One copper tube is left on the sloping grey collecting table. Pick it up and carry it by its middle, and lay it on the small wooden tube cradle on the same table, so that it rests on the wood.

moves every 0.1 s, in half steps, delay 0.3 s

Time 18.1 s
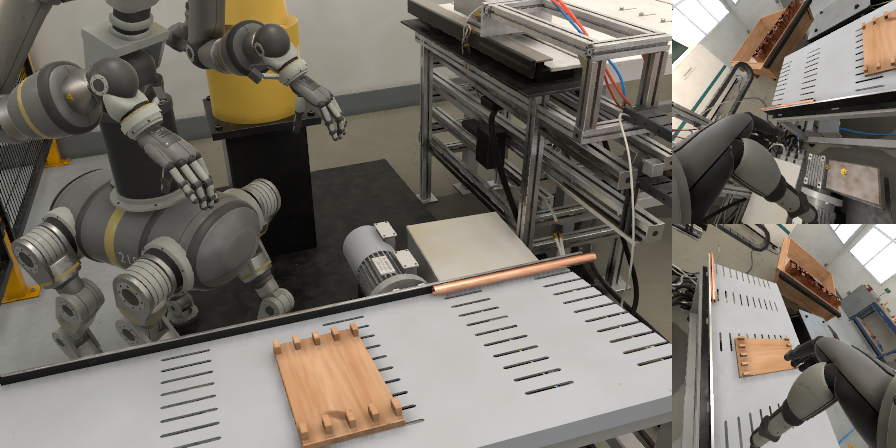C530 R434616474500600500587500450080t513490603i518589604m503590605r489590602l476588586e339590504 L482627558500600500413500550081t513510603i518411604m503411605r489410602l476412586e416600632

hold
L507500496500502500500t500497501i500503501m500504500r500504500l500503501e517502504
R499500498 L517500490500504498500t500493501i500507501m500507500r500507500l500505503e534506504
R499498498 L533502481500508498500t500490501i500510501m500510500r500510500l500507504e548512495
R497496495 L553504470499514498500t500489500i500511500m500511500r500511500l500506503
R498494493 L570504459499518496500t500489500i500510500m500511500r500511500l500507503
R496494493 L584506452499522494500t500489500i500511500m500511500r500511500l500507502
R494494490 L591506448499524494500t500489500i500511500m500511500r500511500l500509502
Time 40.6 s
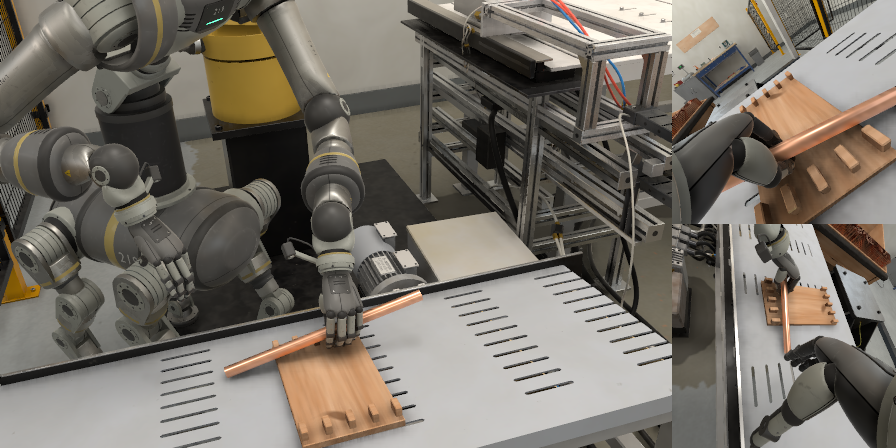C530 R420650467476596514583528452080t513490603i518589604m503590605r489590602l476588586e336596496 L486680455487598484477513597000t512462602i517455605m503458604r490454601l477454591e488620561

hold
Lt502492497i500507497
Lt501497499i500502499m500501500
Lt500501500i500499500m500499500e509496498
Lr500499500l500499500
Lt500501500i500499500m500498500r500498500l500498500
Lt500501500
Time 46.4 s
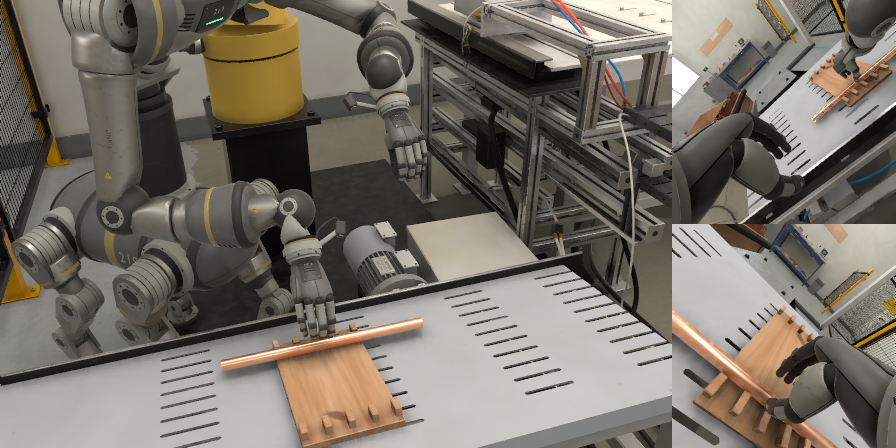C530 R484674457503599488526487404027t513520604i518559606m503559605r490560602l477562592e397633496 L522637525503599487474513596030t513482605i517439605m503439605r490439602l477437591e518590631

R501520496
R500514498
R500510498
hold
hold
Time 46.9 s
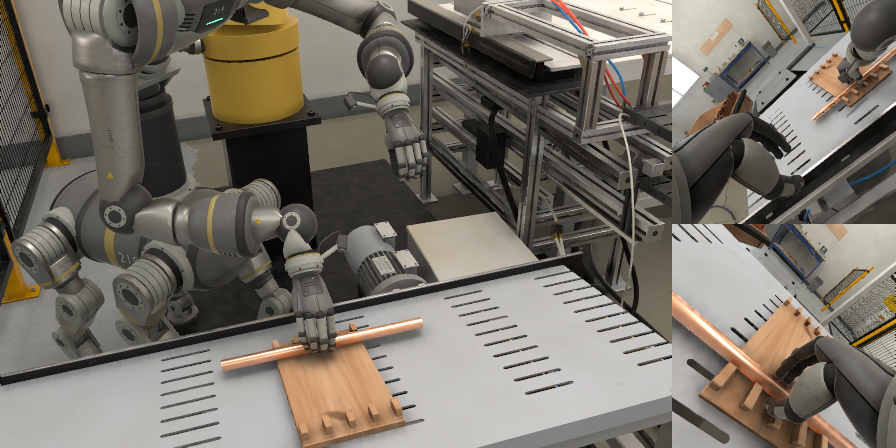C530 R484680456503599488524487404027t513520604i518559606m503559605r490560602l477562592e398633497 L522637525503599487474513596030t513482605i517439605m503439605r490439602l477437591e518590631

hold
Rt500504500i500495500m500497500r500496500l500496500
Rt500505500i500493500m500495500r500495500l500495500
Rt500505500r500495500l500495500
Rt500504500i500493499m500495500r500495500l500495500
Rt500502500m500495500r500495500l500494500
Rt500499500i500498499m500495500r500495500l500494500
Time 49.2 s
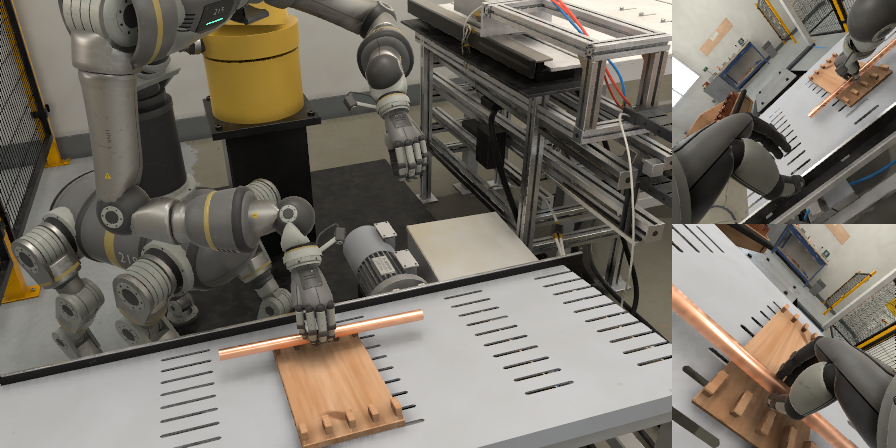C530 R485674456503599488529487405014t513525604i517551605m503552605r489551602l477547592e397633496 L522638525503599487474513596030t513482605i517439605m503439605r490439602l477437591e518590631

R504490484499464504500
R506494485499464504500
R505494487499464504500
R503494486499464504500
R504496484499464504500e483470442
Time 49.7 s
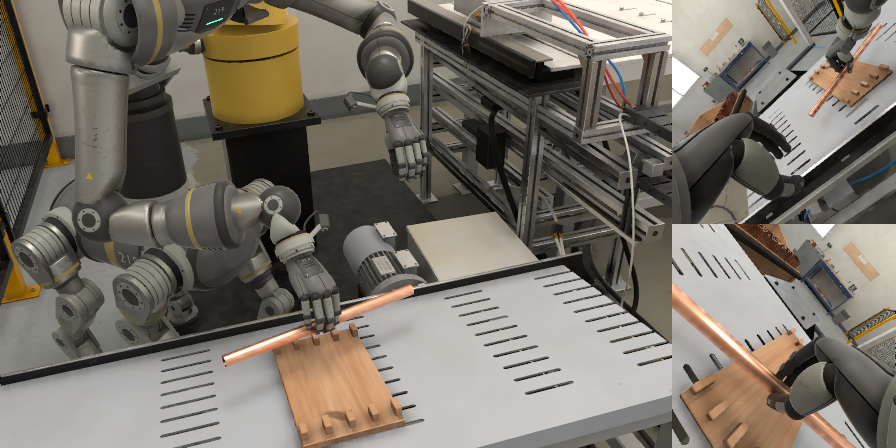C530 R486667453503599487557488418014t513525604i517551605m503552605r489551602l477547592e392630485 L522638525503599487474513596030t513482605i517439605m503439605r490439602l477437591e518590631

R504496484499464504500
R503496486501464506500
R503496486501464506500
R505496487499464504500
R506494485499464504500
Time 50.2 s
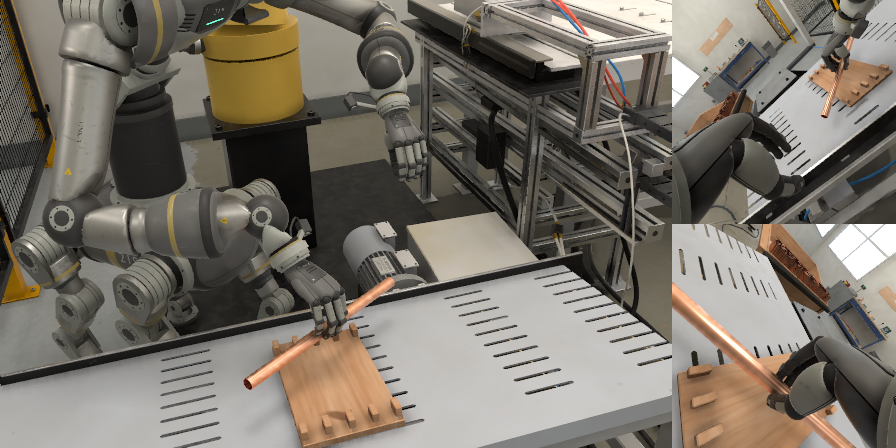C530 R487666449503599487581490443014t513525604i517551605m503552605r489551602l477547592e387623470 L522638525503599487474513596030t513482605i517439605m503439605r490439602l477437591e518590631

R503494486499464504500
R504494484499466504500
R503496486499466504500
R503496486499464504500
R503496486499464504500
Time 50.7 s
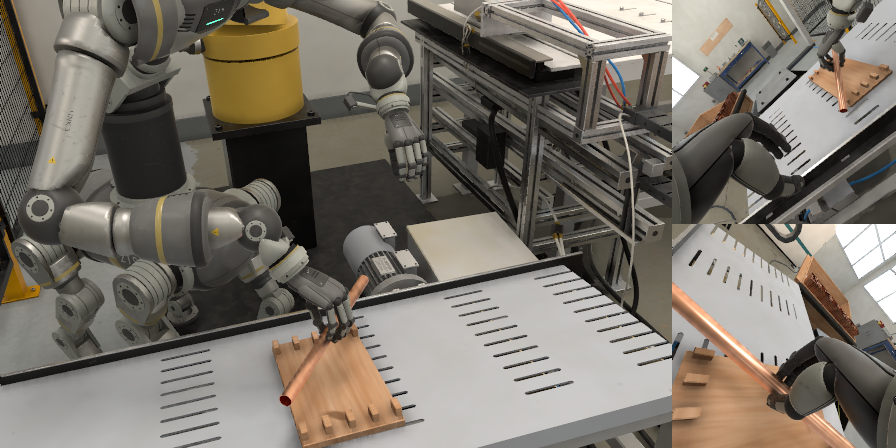C530 R488665445503599487596494474014t513525604i517551605m503552605r489551602l477547592e386613457 L522638525503599487474513596030t513482605i517439605m503439605r490439602l477437591e518590631

R506496485501464506500
R504498484501466506500
R503502486499468504500t499516495m501497499
R503510488500472502500
R503518488500478502500
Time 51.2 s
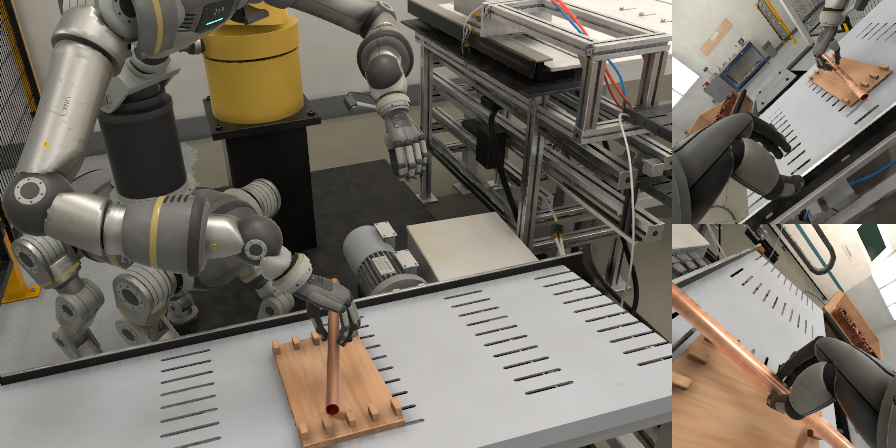C530 R490664441503599487600498508014t513525604i517551605m503552605r489551602l477547592e389602446 L522638525503599487474513596030t513482605i517439605m503439605r490439602l477437591e518590631

R502524490500484502500
R503522495500490502500
R501518496
R500510500
hold
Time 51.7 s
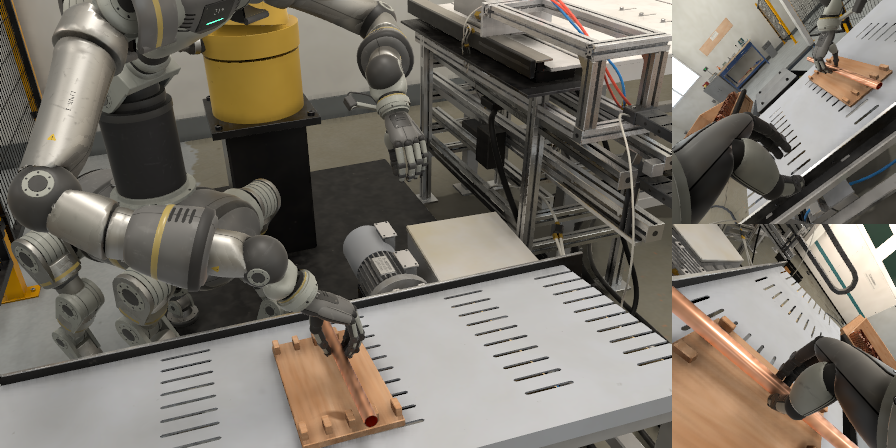C530 R490669438503599487596501528014t512525604i517551605m504552605r489552602l477547592e394599442 L522638525503599487474513596030t513482605i517439605m503439605r490439602l477437591e518590631

R500500500
hold
R500500500
R504508499500502498500
R507516498
R503520497500502500500
R501520496t501516495i500489496r501497499
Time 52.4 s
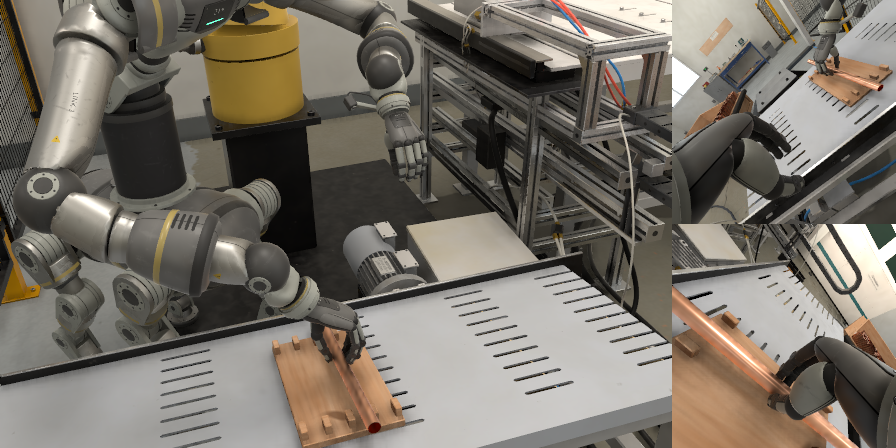C530 R490671438503599487596501529014t512525604i517551605m504552605r489552602l477547592e395600443 L522638525503599487474513596030t513482605i517439605m503439605r490439602l477437591e518590631

R501518496
R500516498
R500512498
R500508500
R500504500
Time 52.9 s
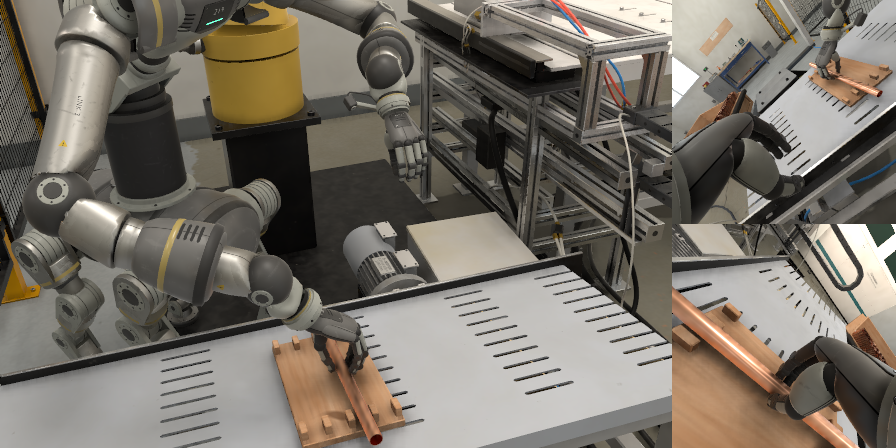C530 R491676437503599487596500528014t512525604i518551605m504552605r490552602l477547592e397603444 L522638525503599487474513596030t513482605i517439605m503439605r490439602l477437591e518590631

R500504500
hold
hold
Rt501512497i499492497r500498499
Rt500504499i500497499m500499500r500499500
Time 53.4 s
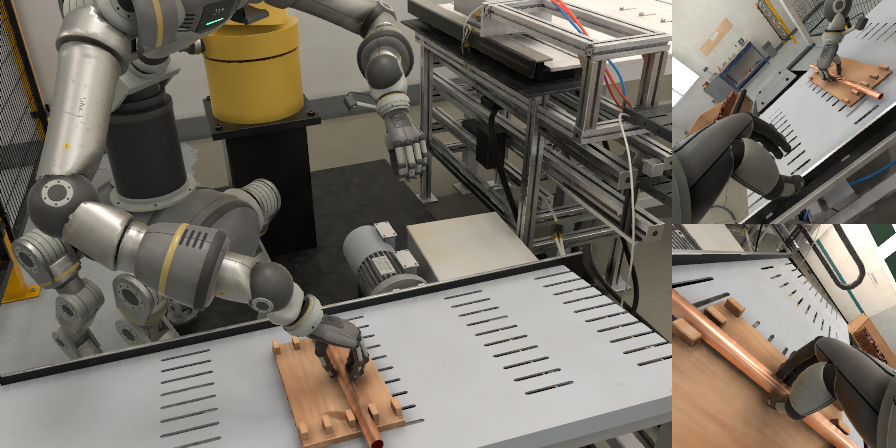C530 R491679437503599487596500528014t513525604i518551605m504552605r490552602l477547592e398604445 L522637525503599487474513596030t513482605i517439605m503439605r490439602l477437591e518590631

Rt500499500i500501500m500501500r500501500
Rl500501500
Ri500501500m500501500r500501500l500502500
Rt500499500i500501500m500502500r500502500
Rt500497500i500503500m500503500r500503500l500504500
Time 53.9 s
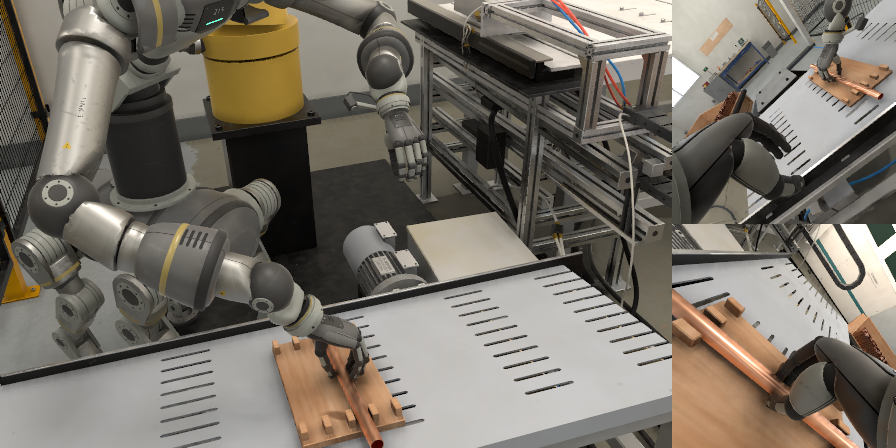C530 R492679437503599487596500528016t513523605i518552605m504552605r490552602l477547592e398604445 L522638525503599487474513596030t513482605i517439605m503439605r490439602l477437591e518590631

Rt500493500i500509500m500507500r500508500l500508500
Rt500492500i500514500m500509500r500510500l499513500
Rt500490500i499516499m500511500r500510500l500513500
Rt500494500i499514499m500509500r500508500l500512500
Ri499506500l500509500
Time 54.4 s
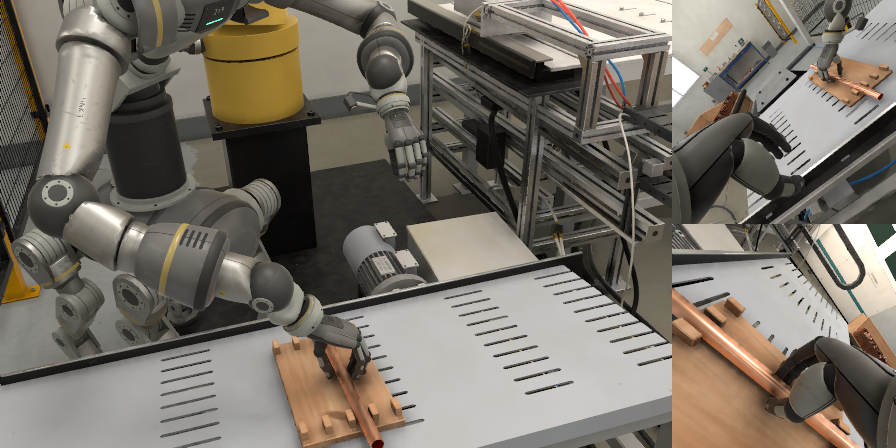C530 R491679437503599487596500528026t513519605i518557605m504557605r490558602l477554592e398604445 L522638525503599487474513596030t513482605i517439605m503439605r490439602l477437591e518590631

Ri500499501
Ri500496501
hold
Ri500498500
R500498500
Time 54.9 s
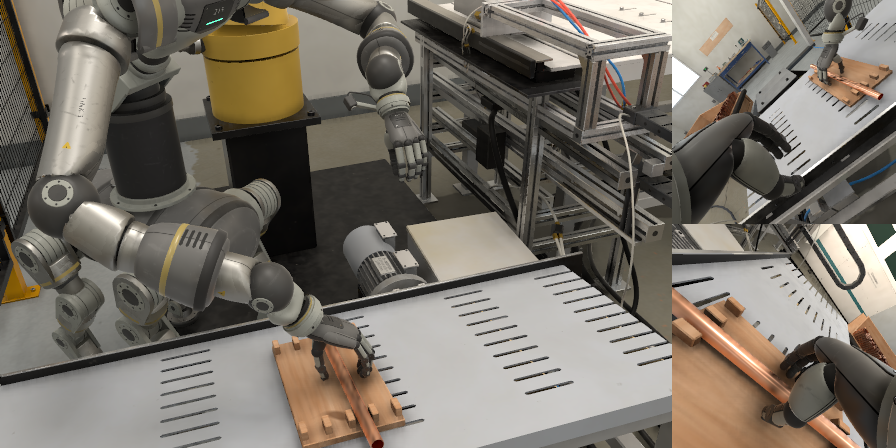C530 R491679437503599487596500528045t512511605i517570605m504568605r490567602l477569592e398604445 L522638525503599487474513596030t513482605i517439605m503439605r490439602l477437591e518590631

R500490500i500498500
R500480502i500499500
R496462507
R490446514e476470482
R480432522
R472426532
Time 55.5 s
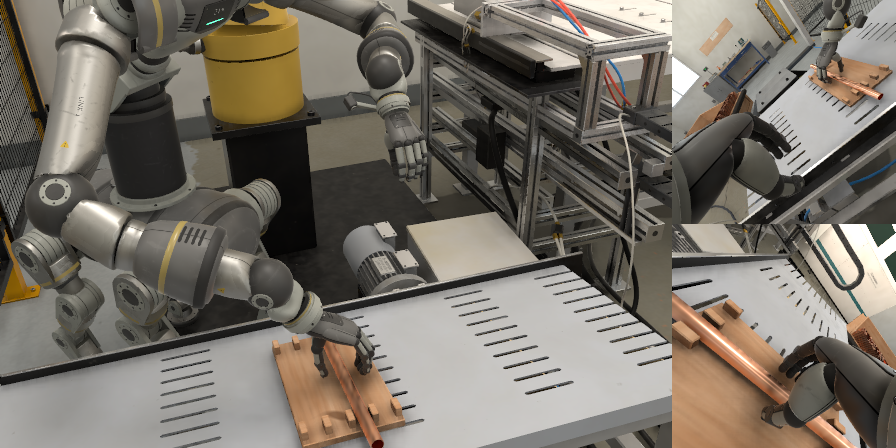C530 R491676437503599487596500528044t512511605i517567606m504568605r490568602l477569592e397603444 L522638525503599487474513596030t513482605i517439605m503439605r490439602l477437591e518590631

R467434535500500500500
R467446533
R470462530
R475472525
R483480519
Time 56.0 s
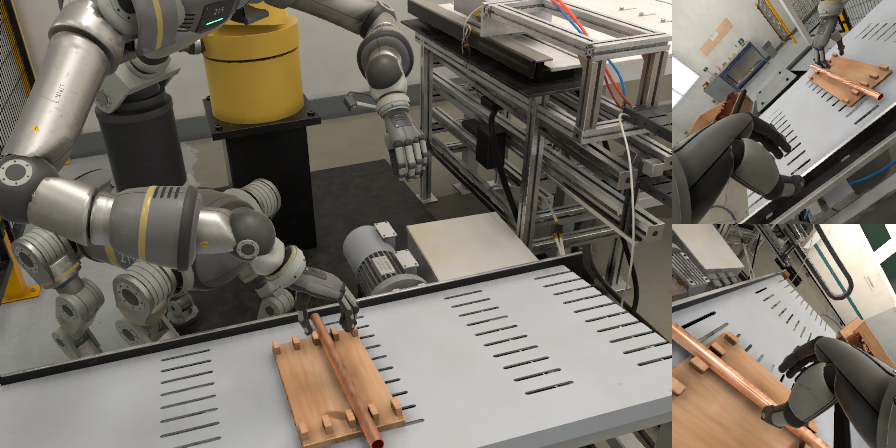C530 R485659444504599486596500528044t512511605i517567606m504568605r490568602l477569592e387593440 L522637525503599487474513596030t513482605i517439605m503439605r490439602l477437591e518590631

R489488510
R495496505
hold
hold
R500500500
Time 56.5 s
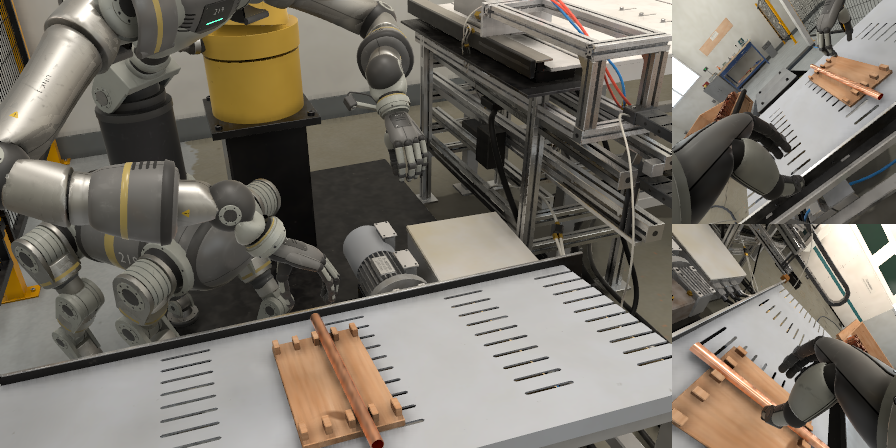C530 R479651449504599487596500528044t512511605i517567606m504568605r490568602l477569592e381587438 L522638525503599487474513596030t513482605i517439605m503439605r490439602l477437591e518590631

hold
hold
hold
hold
hold
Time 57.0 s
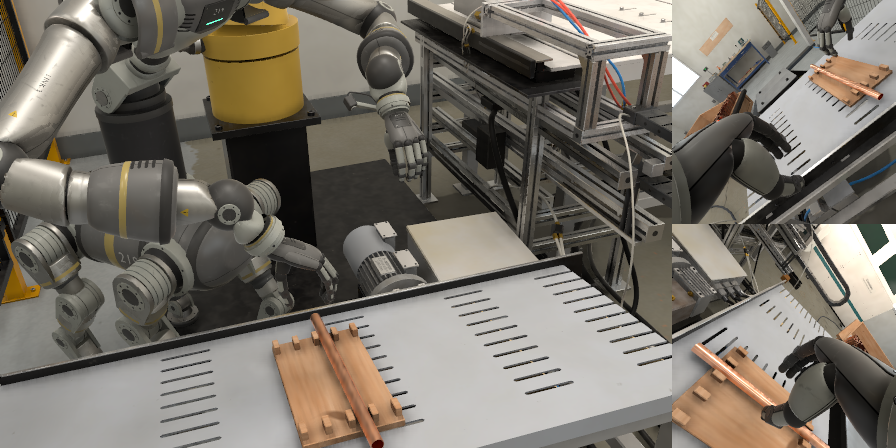C530 R479651450504599487596500528044t512511605i517567606m504568605r490568602l477569592e381587438 L522638525503599487474513596030t513482605i517439605m503439605r490439602l477437591e518590631

hold
hold
hold
hold
hold
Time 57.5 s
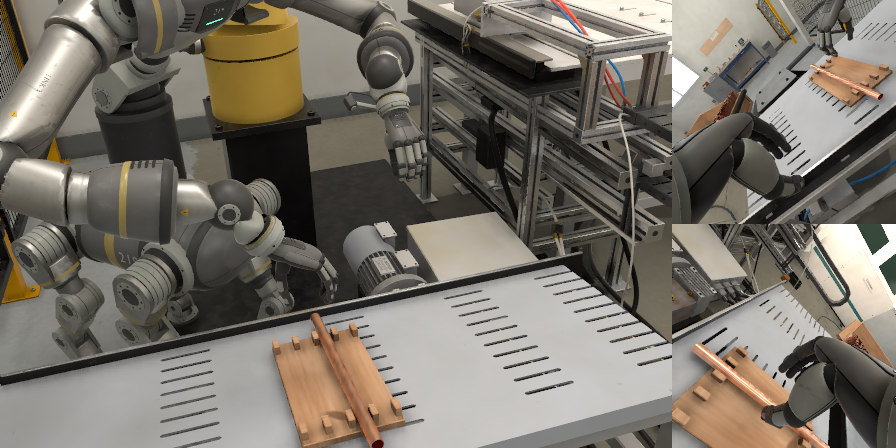C530 R479651450503599487596500528044t512511605i517567606m504568605r490568602l477569592e381587438 L522638525503599487474513596030t513482605i517439605m503439605r490439602l477437591e518590631

done
